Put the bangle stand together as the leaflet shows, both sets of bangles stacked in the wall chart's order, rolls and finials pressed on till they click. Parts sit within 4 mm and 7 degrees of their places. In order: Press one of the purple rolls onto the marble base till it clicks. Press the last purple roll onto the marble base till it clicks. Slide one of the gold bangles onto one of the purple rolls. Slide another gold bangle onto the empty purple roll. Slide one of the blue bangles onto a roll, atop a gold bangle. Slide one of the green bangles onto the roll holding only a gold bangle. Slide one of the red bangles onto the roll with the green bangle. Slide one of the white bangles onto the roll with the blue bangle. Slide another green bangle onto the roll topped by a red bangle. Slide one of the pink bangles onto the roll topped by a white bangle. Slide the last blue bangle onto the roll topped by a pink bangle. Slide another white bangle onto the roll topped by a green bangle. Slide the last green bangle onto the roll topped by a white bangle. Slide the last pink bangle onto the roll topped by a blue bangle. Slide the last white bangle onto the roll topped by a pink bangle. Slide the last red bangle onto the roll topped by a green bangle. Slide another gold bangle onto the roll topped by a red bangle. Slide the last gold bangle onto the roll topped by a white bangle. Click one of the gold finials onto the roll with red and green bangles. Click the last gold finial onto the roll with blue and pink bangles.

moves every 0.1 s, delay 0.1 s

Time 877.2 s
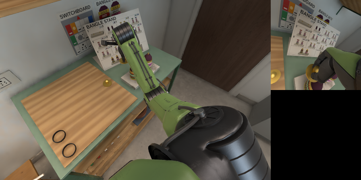C553 R484611386500600500496500600011t515533624i521560625m504559625r488555622e520611320 E463553

B500500459
B500500473
B500500487
R498499500
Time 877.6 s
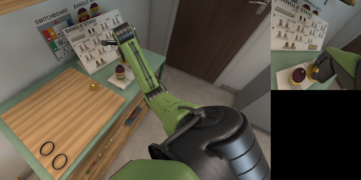C553 R484611386500600500496500600011t515533624i521560625m504559625r488555622e522611320 E463553

hold
hold
R501500499
hold
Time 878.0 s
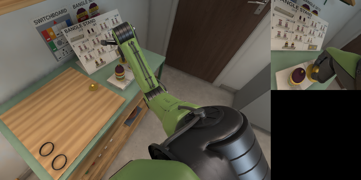C553 R484611386500600500495500600011t515533624i521560625m504559625r488555622e522610320 E463553

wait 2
R502500500500501500500
R504501500500502500500
R503503500
R501504500
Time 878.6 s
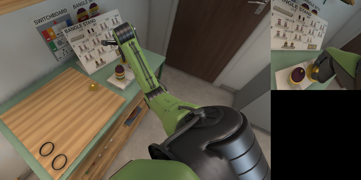C553 R485611386500600500497500600011t515533624i521560625m504559625r488555622e523611320 E463553

R500503500
hold
Rt502514496i499489496m500496498
R500500500
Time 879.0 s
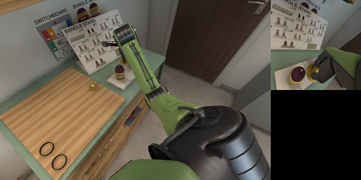C553 R485612386500600500497500600011t515533624i521560625m504559625r488555622e523611319 E463553

hold
R496501499500498500500t501509498i499492498m500498500
R491501498500496500500
R488501497500495500500m501497499
